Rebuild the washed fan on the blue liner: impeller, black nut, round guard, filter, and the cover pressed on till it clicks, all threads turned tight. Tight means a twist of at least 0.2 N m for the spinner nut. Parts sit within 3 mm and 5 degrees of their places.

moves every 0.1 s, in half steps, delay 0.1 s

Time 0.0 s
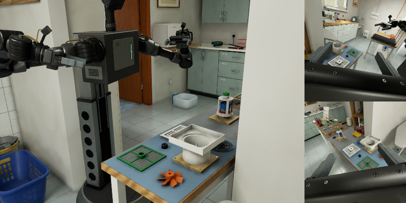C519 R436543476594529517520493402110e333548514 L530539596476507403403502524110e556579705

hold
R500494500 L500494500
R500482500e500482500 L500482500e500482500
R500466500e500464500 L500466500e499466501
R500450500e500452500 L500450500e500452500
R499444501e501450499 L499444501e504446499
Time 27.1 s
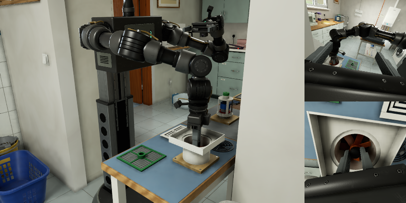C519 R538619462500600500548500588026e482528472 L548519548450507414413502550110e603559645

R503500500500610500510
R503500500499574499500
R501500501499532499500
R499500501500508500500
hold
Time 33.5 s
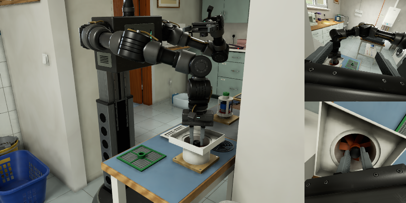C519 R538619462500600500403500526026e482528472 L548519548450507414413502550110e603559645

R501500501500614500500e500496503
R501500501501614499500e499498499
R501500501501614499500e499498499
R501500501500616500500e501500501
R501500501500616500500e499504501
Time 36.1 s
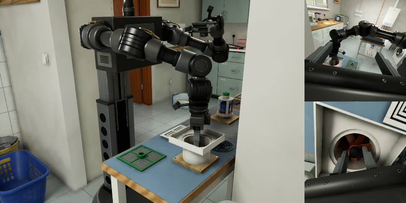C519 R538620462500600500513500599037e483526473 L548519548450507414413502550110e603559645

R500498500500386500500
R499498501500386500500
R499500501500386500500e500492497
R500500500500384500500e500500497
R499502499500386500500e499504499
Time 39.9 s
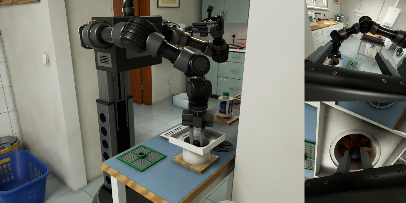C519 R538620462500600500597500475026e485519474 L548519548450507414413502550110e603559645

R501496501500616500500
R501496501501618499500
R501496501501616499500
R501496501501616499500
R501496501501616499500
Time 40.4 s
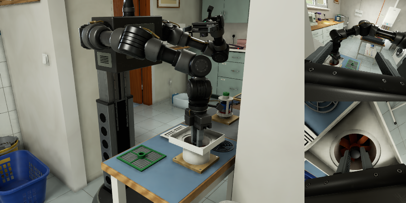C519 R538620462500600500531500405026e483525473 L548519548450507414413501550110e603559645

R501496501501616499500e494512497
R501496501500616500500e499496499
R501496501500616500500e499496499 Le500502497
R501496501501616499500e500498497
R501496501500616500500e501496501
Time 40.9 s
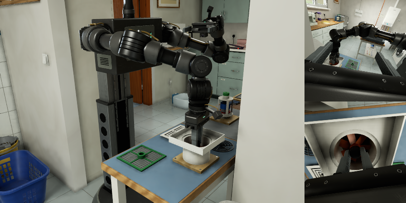C519 R538620462500600500435500424026e482528472 L548520548450507414413501550110e603560644

R501496501500614500500e500500503
R501496501500616500500e499502499
R501496501500616500500e499494501
R501496501500616500500e503498500
R501496501500616500500e503496500
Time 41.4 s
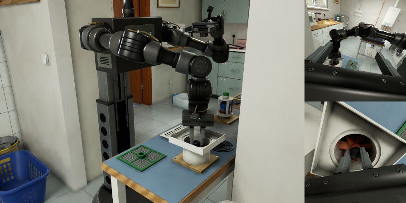C519 R538620462500600500401500515026e482528472 L548520548450507414414501550110e603560644

R501496501500616500500e501494501
R501496501500616500500
R501496501500614500500e500502500
R501496501500614500500e504494502
R501496501500616500500
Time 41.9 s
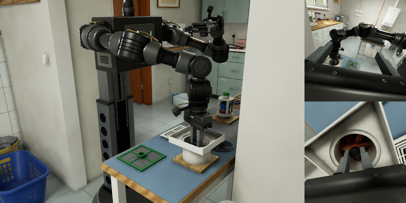C519 R538620462500600500461500592026e482529472 L548519548450507414413502550110e603559645

R501496501500616500500e499500501
R501496501501616499500e500498497
R501496501501614499500e499498499
R501496501501616499500
R501496501501610499511
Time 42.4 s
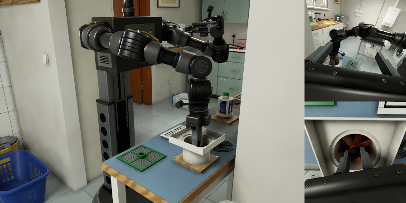C519 R538620462500600500558501582026e482528473 L548519548450507414413502550110e603559645

R501496501501572499500
R499496501500534500500
hold
hold
hold
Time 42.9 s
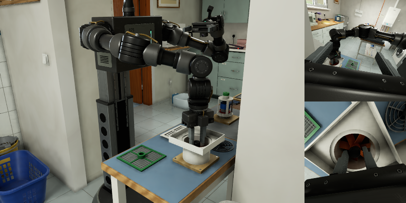C519 R538619462500600500592500540037e482531472 L548519548450507414413502550110e603559645

hold
R500500500
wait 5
R499502501
hold
hold
hold
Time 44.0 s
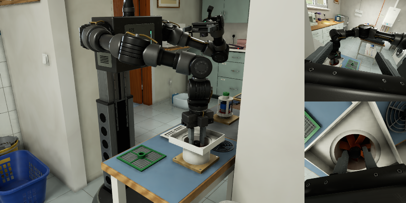C519 R538619462500600500592500540037e482531472 L548519548450507414413502550110e603559645

R500500500500454500500
R500500500500410500500e501478501
R500500500500386500500
R500498500500386500500
R500498500500384500500
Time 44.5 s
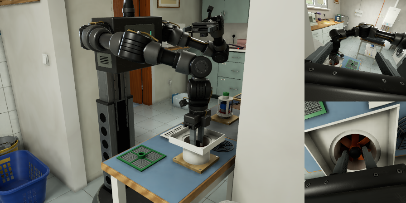C519 R538620462500600500561500579037e482528472 L548519548450507414413502550110e603560645

R500500500500384500500e508472503
R500500500500384500500
R499498499500386500500
R500498500500386500500
R500500500500386500500e504486502
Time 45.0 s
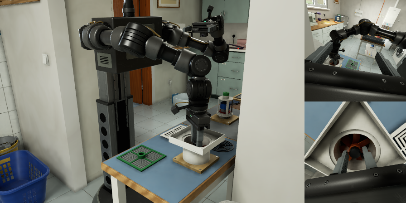C519 R538620462500600500464500593037e484522474 L548519548450507414413502550110e603559645

R500500500500384500500e501494499
R500500500500386500500e499502496
R499500499500384500500e497506497
R500500500500384500500
R500500500500386500500e500498497
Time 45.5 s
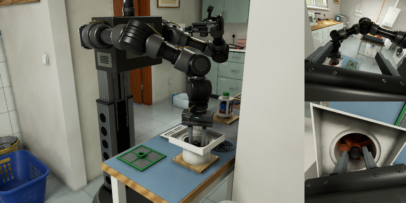C519 R538620462500600500402500519037e484521474 L548519548450507414413502550110e603559645

R500498500500384500500e499502496
R497500500500386500500e496504496
R500500500500386500500e501496499
R500500500500384500500e501496499
R501500501500384500500e501498499
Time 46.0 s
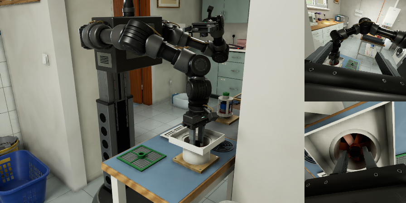C519 R538620462500600500431500427037e484521474 L548519548450507414413502550110e603559645

R500500500500386500500e499504496
R500500500500384500500
R499500499500384500500e499498496
R500500500500384500500e499502496
R500500500500384500500e497504494
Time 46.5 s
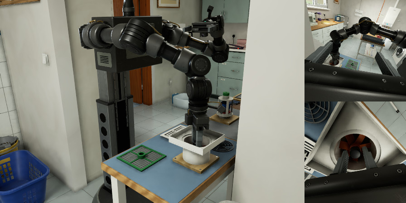C519 R538620462500600500526500404037e485520474 L548519548450507414413502550110e603559645

R500498500500384500500
R500500500500386500500
R500498500500392500464
R500498500500428500500
R499500501500468500500
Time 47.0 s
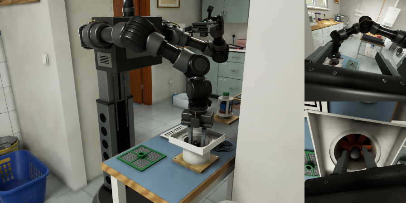C519 R538620462500600500596500471031e485518475 L548519548450507414413502550110e603559645

hold
hold
hold
hold
hold
R501500501500544500500
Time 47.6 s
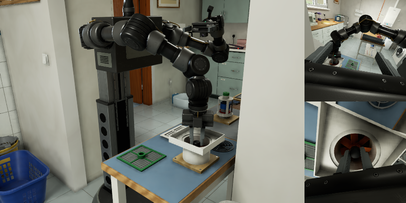C519 R538620462500600500599500484026e486517475 L548519548450507414413502550110e603559645

R501500501500590500500
R501500501500614500500
R500500500501616499500
R500500500501614499500
R500500500500614500500
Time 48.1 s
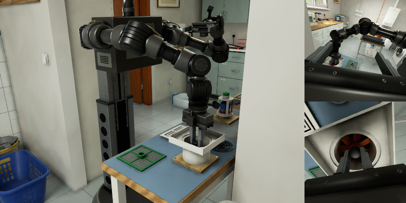C519 R538620462500600500558500418026e484521474 L548519548450507414413502550110e603559645

R500500500500614500500
R500500500500616500500
R500500500500616500500
R500500500500614500500e494514500
R500500500500614500500e500504500
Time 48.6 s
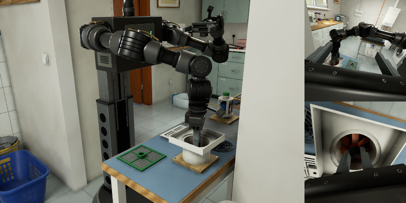C519 R538620462500600500461500408026e482528472 L548519548450507414413502550110e603559645

R500500500500614500500e501494501
R500500500500614500500
R500500500500614500500e500500500
R500500500500616500500
R500500500500616500500e500498500
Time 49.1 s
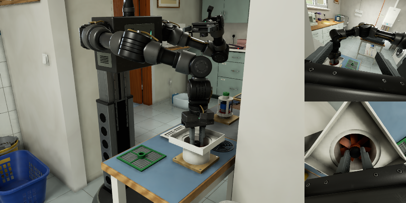C519 R538620462500600500401500483026e482528472 L548519548450507414413502550110e603559645

R500500500500614500500e499494501
R500500500500614500500
R500500500500614500500e500498500
R500500500500614500500e499496501
R500500500500616500500e499498501
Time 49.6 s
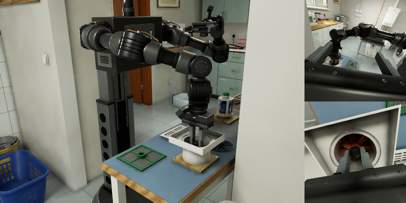C519 R538620462500600500433500574026e482529472 L548519548450507414413502550110e603559645

R500498500500616500500e497502500
R500498500500614500500e500496500
R500498500500614500500e500500500
R500498500500614500500e500500500
R500498500500614500500e500496500
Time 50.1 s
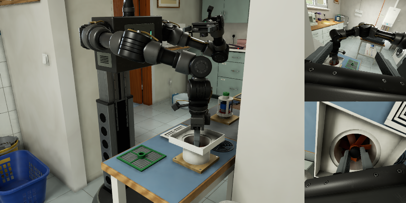C519 R538620462500600500528500596026e482528472 L548519548450507414413502550110e603559645

R499498501500616500500
R499498501500608500510e497512497
R499498501500572500500
R499498501500532500500
hold
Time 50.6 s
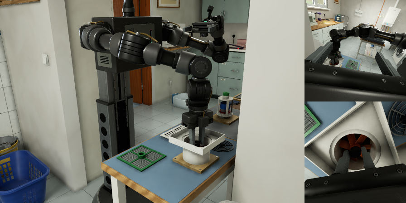C519 R538620462500600500589500545036e482530472 L548519548450507414413502550110e603559645

hold
hold
hold
R500500500
hold
hold
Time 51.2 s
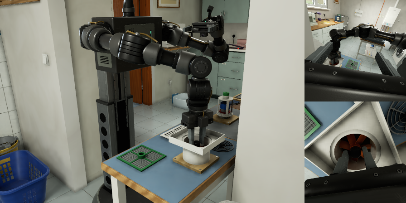C519 R538620462500600500590500544036e482530472 L548519548450507414413502550110e603559645

hold
R500502500500456500500
R500502500500410500500
R500500500500386500500e507472504
R501498501500384500500
R500498500500386500500
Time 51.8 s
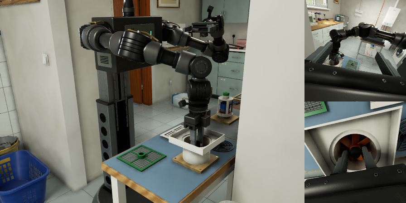C519 R538620462500600500558500582036e483528473 L548519548450507414413502550110e603559645

R499500501500386500500
R499500499500386500500
R500500500499386499500
R500500500499384499500
R499500501500386500500e501494501
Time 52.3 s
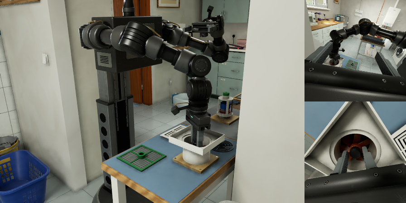C519 R538620462500600500461500592036e484522474 L548519548450507414413502550110e603559645

R500498500500386500500e499504499
R500500500500386500500e499504499
R500500497500384500500e503498503
R500498500500384500500e501498501
R500498500500386500500e500500497
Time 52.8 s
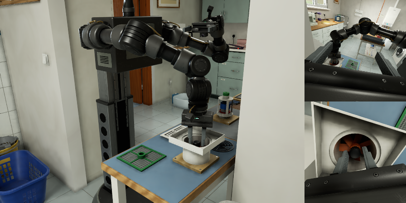C519 R538620462500600500401500516036e484521474 L548519548450507414413502550110e603559645

R499500501500384500500e499506499
R500500500499386499500
R500500500499386499500e499496499
R500498500500386500500e500502500
R500500500500386500500e499506499
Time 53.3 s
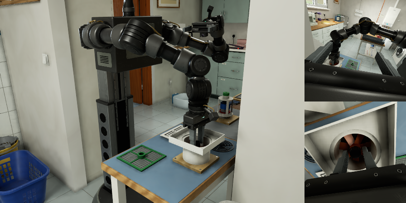C519 R538620462500600500435500424036e484520474 L548519548450507414413501550110e603559645

R500500500500384500500e500502500
R500500500500384500500e501498499
R499502501500384500500e501500501
R500500500500386500500e501500499
R500500500500386500500e501498499
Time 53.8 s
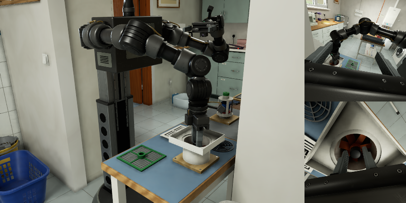C519 R538620462500600500530500404036e484521474 L548519548450507414413502550110e603559645

R500498500500384500500e500498497
R500500500500384500500
R500500500500392500464
R500498500500428500500
R499498501500468500500
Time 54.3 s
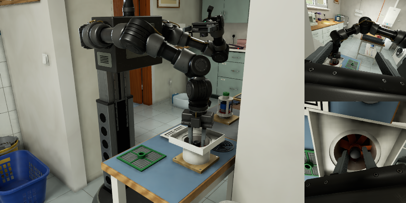C519 R538620462500600500596500473036e485519475 L548519548450507414413502550110e603559645

R500500500
hold
hold
hold
hold
R500500500500544500500
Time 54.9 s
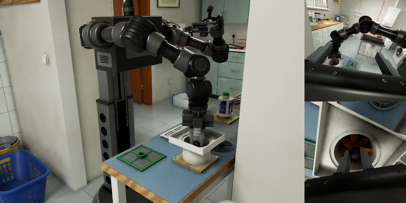C519 R538620462500600500599500487025e486518475 L548519548450507414413502550110e603559645

R500500500500586500500
R500500500500608500500
R500500500500608500500
R500500500500610500500
R500500500500610500500
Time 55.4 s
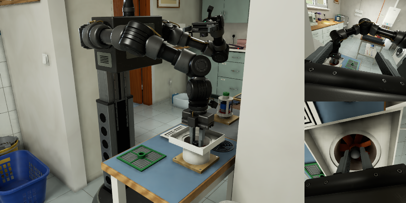C519 R538620462500600500570500428025e484522474 L548519548450507414413502550110e603559645

R500500500500610500500
R499500501500610500500
R499500501500610500500e494516497
R499498501500610500500
R499498501500610500500e497498500
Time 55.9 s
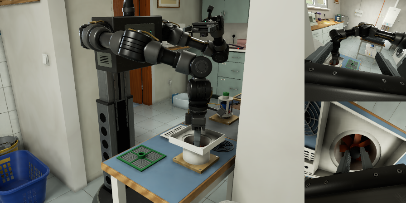C519 R538620462500600500480500402025e482528473 L548519548450507414413502550110e603559645

R499498501500610500500
R499498501500608500500e500496500
R499498501500610500500e501498499
R499498501500610500500e501498499
R500498503500610500500e500500500
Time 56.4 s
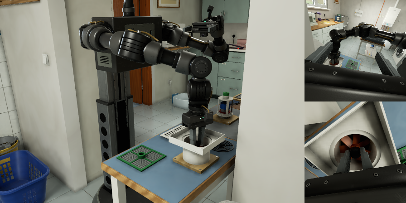C519 R538620461500600500408500461025e482528472 L548519548450507414413502550110e603559645

R500498503500612500500e500500500
R500498500500606500500e500500500
R499500499500570500500
R499500499500530500500
hold
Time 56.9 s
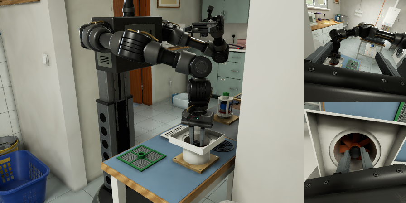C519 R538620462500600500409500542026e482529472 L548519548450507414413502550110e603559645

hold
R500498500500504500514
R500496500
hold
hold
